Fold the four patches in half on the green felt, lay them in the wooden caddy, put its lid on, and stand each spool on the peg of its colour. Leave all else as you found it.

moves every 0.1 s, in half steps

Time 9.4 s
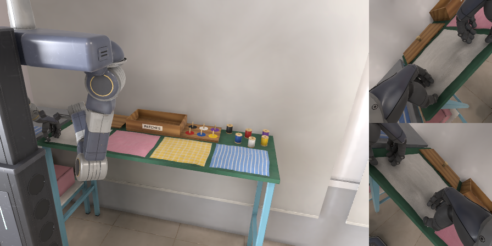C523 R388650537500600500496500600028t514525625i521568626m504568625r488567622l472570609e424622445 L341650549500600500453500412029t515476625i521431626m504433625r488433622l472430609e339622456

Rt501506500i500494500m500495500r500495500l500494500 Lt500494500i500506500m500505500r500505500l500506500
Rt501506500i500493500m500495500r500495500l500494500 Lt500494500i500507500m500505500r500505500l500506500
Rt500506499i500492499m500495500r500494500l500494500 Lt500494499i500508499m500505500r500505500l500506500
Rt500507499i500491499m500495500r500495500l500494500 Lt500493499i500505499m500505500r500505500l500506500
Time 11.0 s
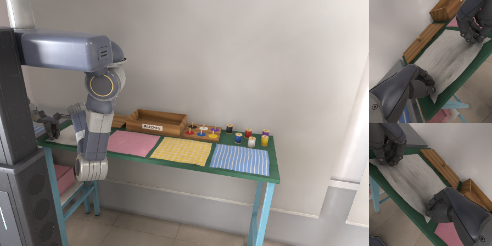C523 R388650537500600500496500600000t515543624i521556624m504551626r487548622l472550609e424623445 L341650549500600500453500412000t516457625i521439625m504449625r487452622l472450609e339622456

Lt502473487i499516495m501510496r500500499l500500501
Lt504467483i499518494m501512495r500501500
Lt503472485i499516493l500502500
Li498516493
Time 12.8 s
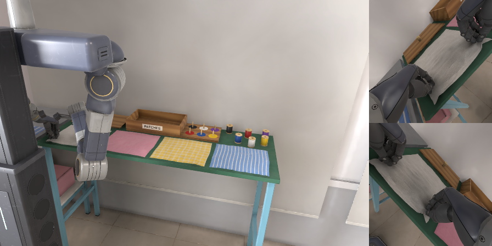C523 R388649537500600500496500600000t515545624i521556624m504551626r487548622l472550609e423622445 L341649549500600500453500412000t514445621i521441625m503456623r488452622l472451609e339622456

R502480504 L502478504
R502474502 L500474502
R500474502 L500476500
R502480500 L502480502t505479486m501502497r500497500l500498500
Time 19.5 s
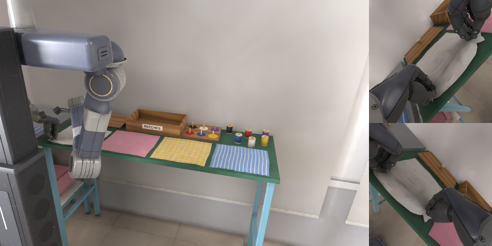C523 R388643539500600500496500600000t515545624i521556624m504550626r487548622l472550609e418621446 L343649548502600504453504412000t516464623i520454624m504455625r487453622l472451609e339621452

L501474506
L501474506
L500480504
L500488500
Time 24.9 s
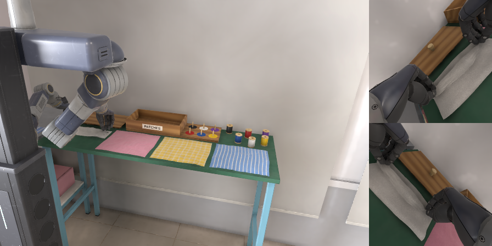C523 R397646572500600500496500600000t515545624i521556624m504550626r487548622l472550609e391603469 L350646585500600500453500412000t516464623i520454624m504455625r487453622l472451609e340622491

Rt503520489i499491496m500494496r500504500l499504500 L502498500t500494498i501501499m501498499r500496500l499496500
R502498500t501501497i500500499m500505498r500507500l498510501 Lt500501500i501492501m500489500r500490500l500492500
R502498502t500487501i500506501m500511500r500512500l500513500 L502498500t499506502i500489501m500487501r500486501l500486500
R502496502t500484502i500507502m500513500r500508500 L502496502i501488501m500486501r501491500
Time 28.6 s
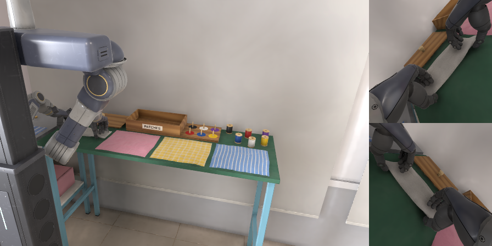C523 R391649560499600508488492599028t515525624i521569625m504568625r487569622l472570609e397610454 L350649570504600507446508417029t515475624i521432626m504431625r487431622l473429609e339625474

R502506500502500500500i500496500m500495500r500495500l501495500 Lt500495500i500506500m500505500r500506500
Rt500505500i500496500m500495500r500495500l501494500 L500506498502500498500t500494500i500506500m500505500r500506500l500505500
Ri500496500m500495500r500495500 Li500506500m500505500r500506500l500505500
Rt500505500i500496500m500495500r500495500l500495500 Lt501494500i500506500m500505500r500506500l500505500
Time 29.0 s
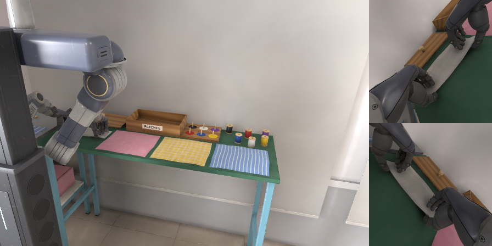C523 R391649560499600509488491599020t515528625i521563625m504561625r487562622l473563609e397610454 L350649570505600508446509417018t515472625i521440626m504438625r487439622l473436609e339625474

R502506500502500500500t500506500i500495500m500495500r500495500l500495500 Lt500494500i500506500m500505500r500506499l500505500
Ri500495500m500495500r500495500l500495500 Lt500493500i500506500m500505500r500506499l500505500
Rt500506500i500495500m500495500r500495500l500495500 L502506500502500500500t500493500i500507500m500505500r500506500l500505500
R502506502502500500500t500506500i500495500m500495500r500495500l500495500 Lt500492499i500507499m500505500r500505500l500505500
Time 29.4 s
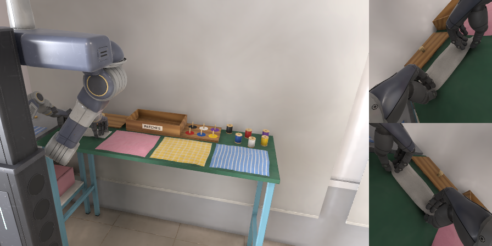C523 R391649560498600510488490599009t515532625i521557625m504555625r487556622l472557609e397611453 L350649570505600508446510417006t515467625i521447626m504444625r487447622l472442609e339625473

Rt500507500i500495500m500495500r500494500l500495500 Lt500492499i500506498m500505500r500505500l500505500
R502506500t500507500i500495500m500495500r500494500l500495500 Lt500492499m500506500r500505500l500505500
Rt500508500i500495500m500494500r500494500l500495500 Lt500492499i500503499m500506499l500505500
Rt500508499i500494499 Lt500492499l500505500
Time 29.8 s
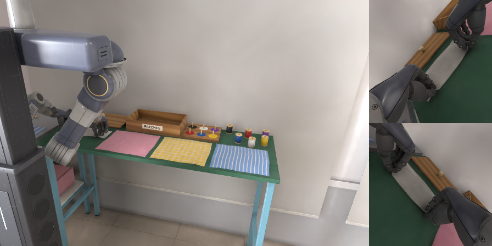C523 R391649560498599510488490599000t515538625i521553626m504550626r487549622l472551609e397611453 L350649570505599509446510417000t515462625i521452625m504449626r487452622l472447609e339625473

Rt500509499 Lt500492499
Rt501508497m501497498 Li500499500
Rt501514495i499493497m501496497 Lt501489496i499503499m501504498
Rt502521493i498489496m501494497 Lt501484494i499506498m501506498
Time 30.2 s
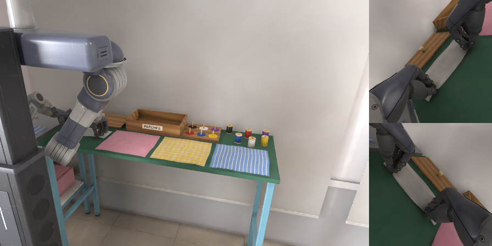C523 R391649560498599510488489599000t515539626i522551626m504549626r487547622l472549609e397611453 L350649570505599509446510417000t515460626i521451625m503450626r487454622l472451609e339625473

Rt502522493i498489496 Lt502482493i499508497m501507497
hold
hold
R502498502 L502496500i499508497
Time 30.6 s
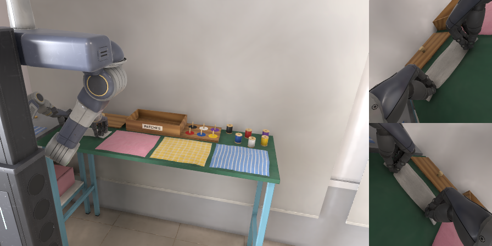C523 R391649560498599510488489599000t515540626i521550625m504548626r487547622l472549609e397611453 L350649570505599509446510417000t515459625i521451625m504451626r487454622l472452609e339625473

R504488504 L502488502
R505478506498500498500 L503476506498500500500
R503470506 L503468506
R502466504498500500500 L502466504498500502500
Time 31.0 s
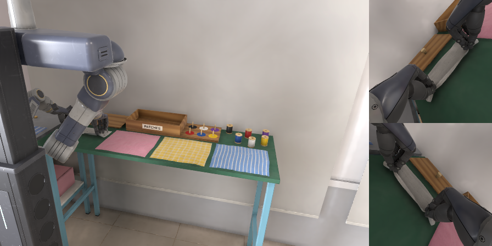C523 R392646562499600509488491599000t515540626i521550625m504549627r487547622l472549609e395609455 L351645571505600508446509417000t514458625i522451625m504451626r487454622l472452609e339625476

R502468504498500500500 L502470502
R504472504498500500500 L502472504498500502500
R504478502498500500500 L500478504
R502488500
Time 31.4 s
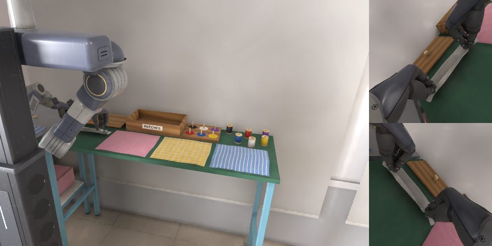C523 R392640563499600507488493599000t515540626i521550625m504549627r487547622l472549609e392606458 L351639573504600506446507416000t514458625i522451625m504451626r487454622l472452609e339624481

L502496498
hold
hold
R502490502 L502490502498500500500
R505478508498500500500 L503478506
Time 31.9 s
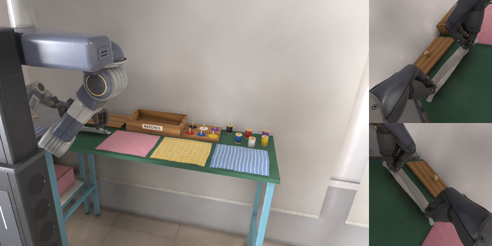C523 R392639563499600507487493599000t515540626i521550625m504549627r487547622l472549609e392606459 L351639572504600506446507416000t514458625i522451625m504451626r487454622l472452609e339624482

R505470510e490486525 L503470510498500502500
R505468510496500500500e490484527 L503466512498500502500
R505464512496500498500e487480529 L503462514498500502500
R505460514 L505460514496500502500
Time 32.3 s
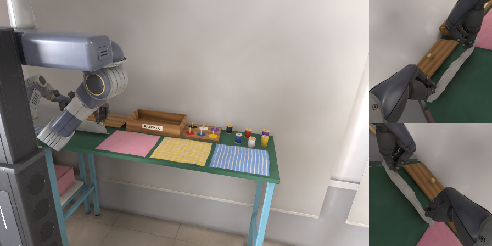C523 R393631566499600504487496599000t515540626i521550625m504548627r487547622l472549609e389602464 L351631576503600504446505416000t514457625i522451625m504451626r487454622l472452609e340623489

R505458516498500500500 L505460514496500502500
R505458516496500500500 L505458514498500502500
R505462514496500498500 L505460514498500502500
R505464512 L505464514496500502500
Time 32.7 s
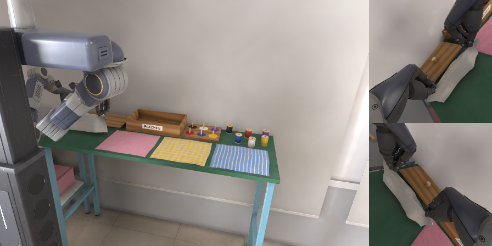C523 R394623570500600502487498599000t515540626i521550625m504548627r487547622l472549609e386596471 L352623579501600502446502416000t514457625i522451625m504451626r487454622l472452609e340620499

R505470510498500500500 L503470510
R505476508496500500500 L503476506498500502500
R504486502 L502486504
hold
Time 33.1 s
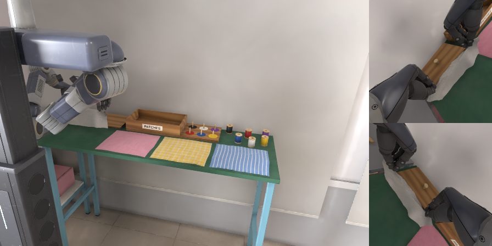C523 R394618572500600500487500599000t515540626i521550625m504548627r487547622l472549609e384592475 L353618581500600500446500416000t514457625i522451625m504451626r487454622l472452609e341618505

hold
hold
hold
hold
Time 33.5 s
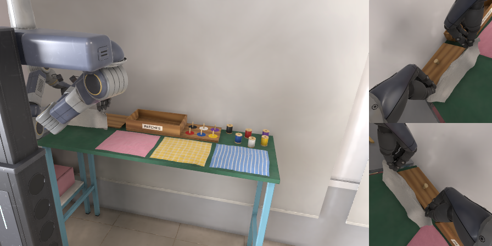C523 R394618572500600500487500599000t515540626i521550625m504548627r487547622l472549609e384592475 L353618581500600500446500416000t514457625i522451625m504451626r487454622l472452609e341618505

hold
hold
hold
hold
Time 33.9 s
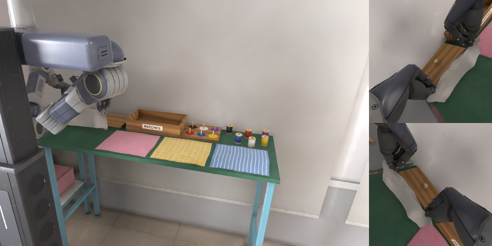C523 R394618572500600500488500599000t515540626i521550625m504548627r487547622l472549609e384592475 L353618581500600500446500416000t514457625i522451625m504451626r487454622l472452609e341618505

hold
hold
hold
hold
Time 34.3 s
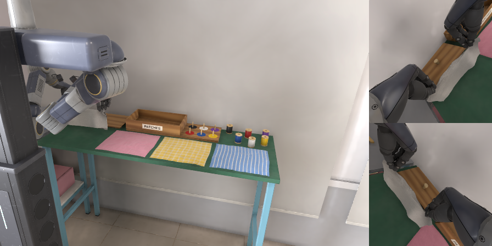C523 R394618572500600500488500599000t515540626i521550625m504548627r487547622l472549609e384592475 L353618581500600500446500416000t514457625i522451625m504451626r487454622l472452609e341618505

R499506492 L499506490
R499516484 L499514484
R498522480 L496520480
R496524478 L496524476
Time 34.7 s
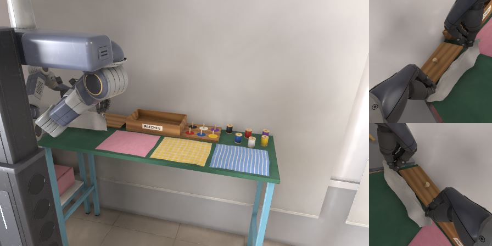C523 R394621569500600500488500599000t515540626i521550625m504548627r487547622l472549609e385595472 L352621579500600500446500416000t514457625i522451625m504451626r487454622l472452609e340619501

R496528474 L496528474
R495530470 L495530472
R495530468 L495532470
R495532468e517530464 L493532469
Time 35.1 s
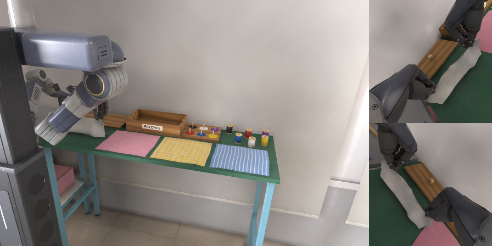C523 R392628564500600500488500599000t515540626i521550625m504548627r487547622l472549609e386599465 L351628573500600500446500416000t514457625i522451625m504451626r487454622l472452609e340622492

R495534466 L493534465
R495536464 L493534465
R494534462 L493534465
R492534463 L492532463
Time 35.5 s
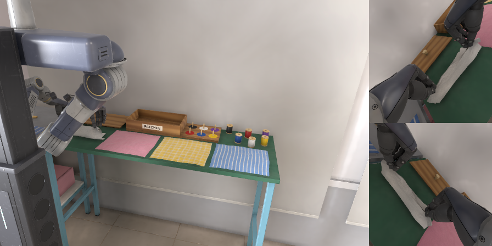C523 R391636556500600500487500599000t515540626i521550625m504548627r487547622l472549609e390605456 L349636566500600500445500416000t514457625i522451625m504451626r487454622l472452609e339624481

R492532463 L492532463
R494530462 L492530463
R495528464 L493528465
R495524466 L493524467
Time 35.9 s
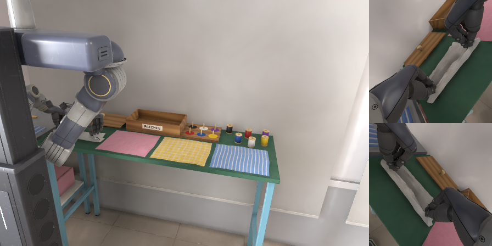C523 R389642549500600500488500599000t515540626i521550625m504548627r487547622l472549609e395609448 L347642559500600500446500416000t514457625i522451625m504451626r487454622l472452609e339625470

R495520466 L495518468
R495516468 L495516468
R495512472 L495514472
R496510476 L496510476
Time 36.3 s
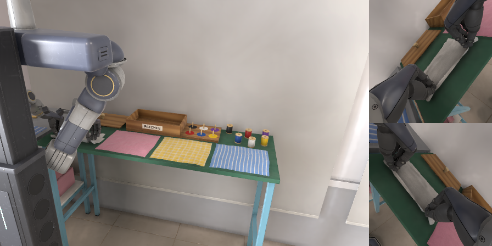C523 R388646543500600500487500599000t515540626i521550625m504548627r487547622l472549609e399612441 L346646552500600500446500416000t514457625i522451625m504451626r487454622l472452609e339624461

R499506486e515508489 L497504486
L499500494
R502498498
hold
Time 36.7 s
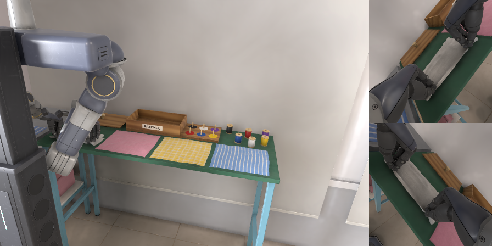C523 R387647541500600500488500599000t515540626i521550625m504548627r487546622l472549609e401613440 L345647550500600500446500416000t514457625i522451625m504451626r487454622l472452609e339623459

hold
Re525516506
Re549530513
Re556530519
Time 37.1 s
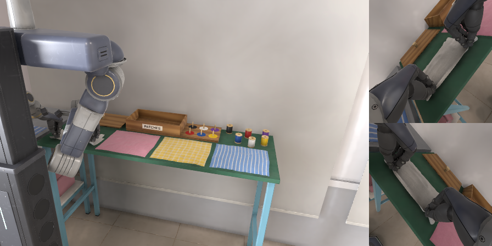C523 R387647540500600500488500599000t515540626i521550625m504548627r487546622l472549609e406616441 L345647550500600500446500416000t514457625i522451625m504451626r487454622l472452609e339623459

Re554526519
Re550522519
Re546518520
Re538514517
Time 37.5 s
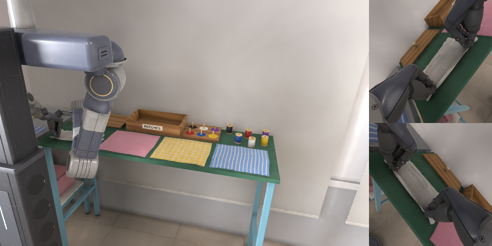C523 R387647540500600500488500599000t515540626i521550625m504548627r487546622l472549609e417621446 L345647550500600500446500416000t514457625i522451625m504451626r487454622l472452609e339623459

hold
hold
hold
Rt501515495i500494498m500498498r500504500l499503500 Lt502489496i499505498m500502498r500496500l499497500
Rt501501498i500506501m500509499r499514502l498512501 Lt501502499i500494501m500491500r499487501l499490501
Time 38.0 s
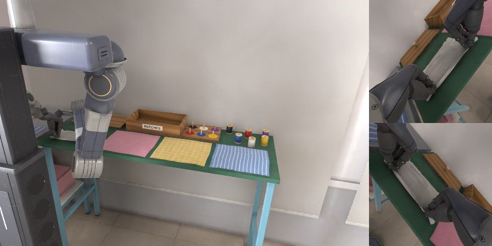C523 R387647540500600500488500599000t515540626i521550625m504548626r487547622l472549609e420622447 L345647550500600500446500416000t514457625i522451625m504451626r487453622l472451609e339623459

Rt500487499i500516500m500515500r500517500l499520501 Lt501515500i500484501m500482499r500484500l500480500
Rt500482499i499518500m500516500r500515500l501516500 Lt502517500i500482501m500484500r500484500l500483500
Ri500515498m500512499r501508499 Lt501515500i499485500m500488500r501491499l501491499
Rt500493499i500508499m500508499r500507499l502506499 Li499492499r501492500l501494499
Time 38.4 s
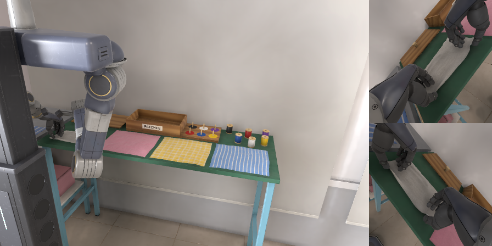C523 R387647540500600500488500599026t515526625i521567626m504566626r487565622l472568610e420622447 L345647550500600500446500416024t515473624i521434626m504433626r487434622l472432609e339623459

Rt500498500i500502500m500504500l501504499
Rr500503500 Lr500497500
hold
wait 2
R502496498 L502496498
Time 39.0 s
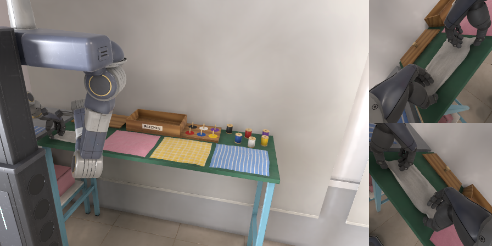C523 R387647540500600500487500599031t515524625i521569626m504570626r487570622l473572609e420622447 L345647550500600500446500416030t515476624i521431626m504431626r488430622l472428609e339623459

R502492498 L502492498
R502490498500502500500 L502488498
R506482495 L504480496500498500500
R509470493 L508470495
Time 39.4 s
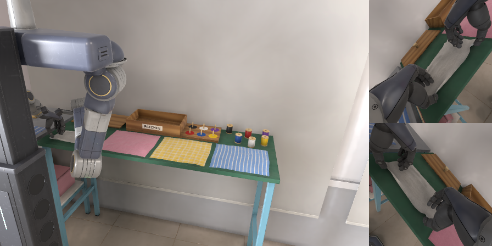C523 R387646540500600500488500599031t515524625i521569626m504570626r487570622l473572609e419621447 L346645550500600500446500416030t515476624i521431626m504431626r488430622l472428609e339623460

R513466493502502500500 L511466493
R519468492 L515468493502498500500
R529476491500502500500 L525476492
R541484488500502500500e528508499 L537484490500498500500
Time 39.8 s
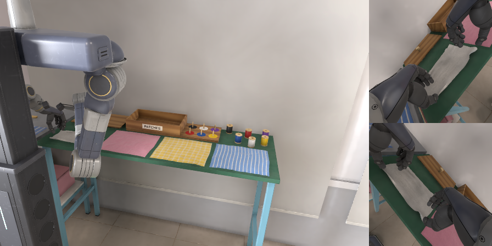C523 R392638539500600500490500599031t515524625i521569626m504570626r487570622l473572609e418621447 L349638549500600501447500415030t515476624i521431626m504431626r488430622l472428609e338623461

R559490484500502500500e554514497 L553490487500498500500
R577494481500502500500 L571492481502498498500
R588494478502502500500 L582492478502498498500
R594494475502502500500 L590494477
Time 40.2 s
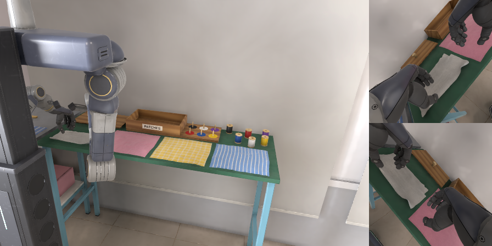C523 R407637535500600501491499600031t515524625i521569626m504570626r487570622l473572609e435624445 L363637545501600501448501414030t515476624i521431626m504431626r488430622l472428609e336623458

R596494477500502500500e642494495 L590494477502498500500
R594496479500502502500e633480488 L586496478502496500500
R590500479e614470473 L585498480
R586502480500502500500e589466464 L583500482
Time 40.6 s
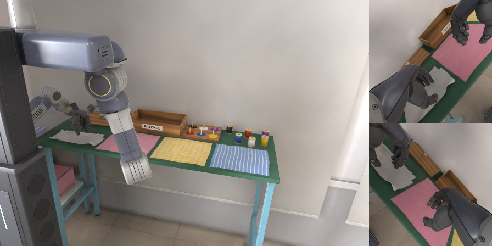C523 R428636531499600502493498600031t515524625i521569626m504570626r487570622l473572609e464620442 L383636541500600502450502413030t515476624i521431626m504431626r488430622l472428609e333623461

R587502484e577462461 L581502486500498498500
R587504488500502498500e579454462 L581504490
R578504495e561458470 L574504495
R562506500500502500500 L558506501500498500500
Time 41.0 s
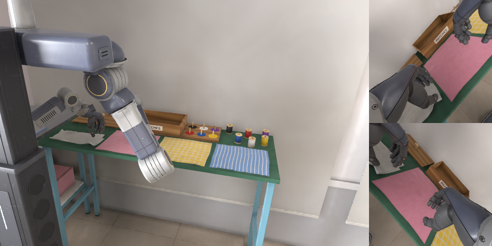C523 R447637528500600502494498600031t515524625i521569626m504570626r487570622l473572609e480611434 L401637539501600502451502413030t515476624i521431626m504431626r488430622l472428609e335624472

R541506512500502500500 L539508510
R526508522500502500500 L526508522
R519512532 L519510534
R518514539502502500500 L518514543500498498500
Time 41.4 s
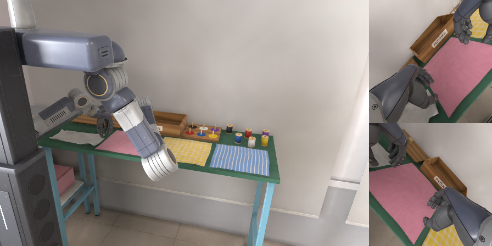C523 R455639533500600502495498600031t515524625i521569626m504570626r487570622l473572609e482610436 L408639544501600502452502413030t515476624i521431626m504431626r488430622l472428609e339624479

R516516539 L516516541
R513516533 L513516533502498500500
R508518521 L508518523
R503522514 L503522514
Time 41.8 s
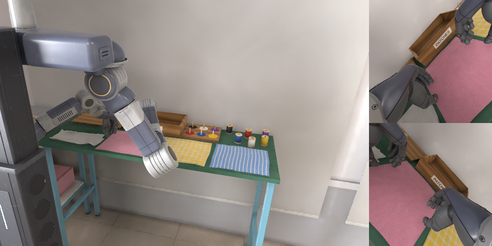C523 R458643541499600502496498600031t515524625i521569626m504570626r487570622l473572609e482611441 L412643552500600502453502412030t515476624i521431626m504431626r488430622l472428609e341624484

R501524508 L501524508
R500522504 L500524504
R500520502 L500520502
R500516500 L498516500
